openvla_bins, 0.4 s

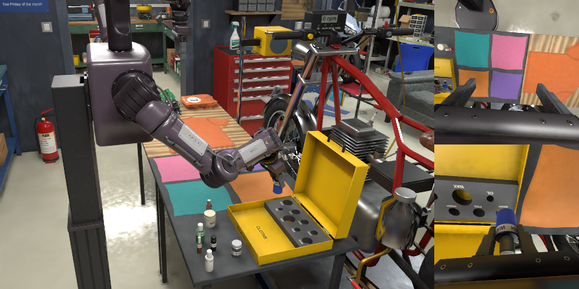R 242 148 1508, 35 75 56, -46 -38 80, 36. L -157 -387 1633, -3 91 42, -30 -41 86, 110. Base. Camera 897, 2 -91 -42

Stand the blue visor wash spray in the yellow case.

145 134 135 128 128 128 67 128 128 128 128 128 128 255 128 128 128
